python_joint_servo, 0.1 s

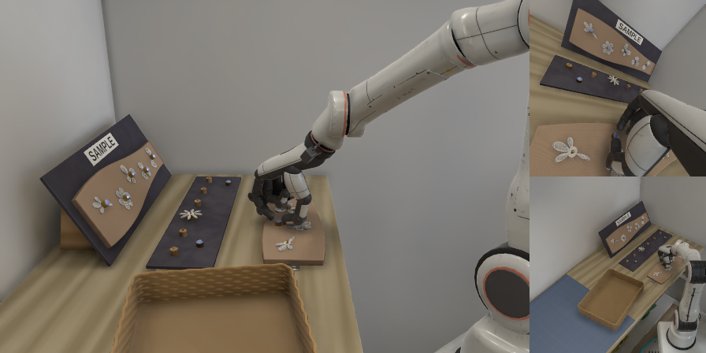R joints 90 -4 127 23 28 -51, 129 -502 20, 1 -2 -100, 34 -94 2, 8, tips 25 45 155, 25 88 157, 9 61 105, -14 57 94, -30 56 84. Torso joints 321. Base. Camera 699 259 482, -54 -77 -35, -82 58 -1
arm.servo_j([1.564, -0.074, 2.215, 0.406, 0.482, -0.885])
arm.gripper.move(0.008)
arm.move_thumb(0.025, 0.045, 0.155)
arm.move_index(0.025, 0.088, 0.157)
arm.move_middle(0.009, 0.061, 0.105)
arm.move_ring(-0.014, 0.057, 0.094)
arm.move_little(-0.030, 0.056, 0.084)
torso.move(0.321)
base.move(0.000, 0.000, 0.000)

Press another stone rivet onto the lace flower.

arm.servo_j([1.563, -0.073, 2.220, 0.416, 0.474, -0.890])
arm.gripper.move(0.009)
arm.move_thumb(0.025, 0.045, 0.154)
arm.move_index(0.025, 0.088, 0.156)
arm.move_middle(0.009, 0.061, 0.106)
arm.move_ring(-0.014, 0.057, 0.093)
